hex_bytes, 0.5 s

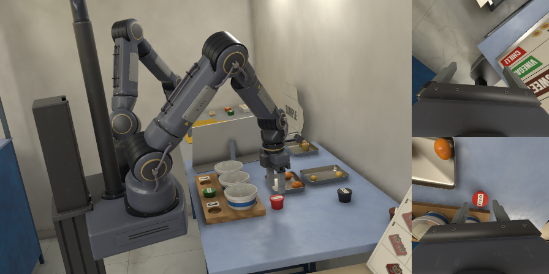R 165 547 1180, 0 100 0, 34 0 -94, 56. L -172 481 1684, 0 100 0, 82 0 -57, 110. Base. Camera 1472, -3 29 96, 99 11 0

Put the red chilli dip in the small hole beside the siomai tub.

7F47FC9E58187F481B7E580080080080080080000C800800800
